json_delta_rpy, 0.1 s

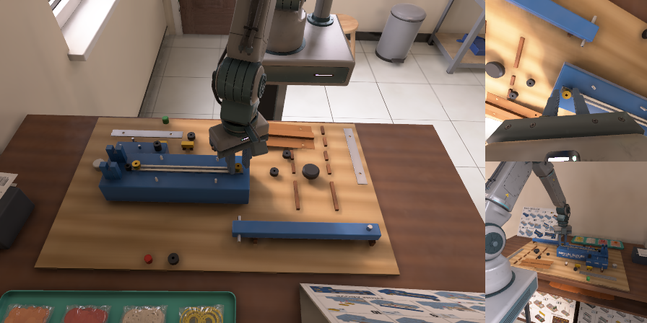R 540 -121 98, 0 0 -100, 47 -88 0, 26. Base. Camera 978 -125 646, -63 2 -77, 0 100 3

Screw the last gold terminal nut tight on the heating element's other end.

{"arm": {"position": {"x": 0.1, "y": -0.3, "z": 0.0}, "rotation": {"roll": 0.0, "pitch": 0.0, "yaw": 9.2}}}
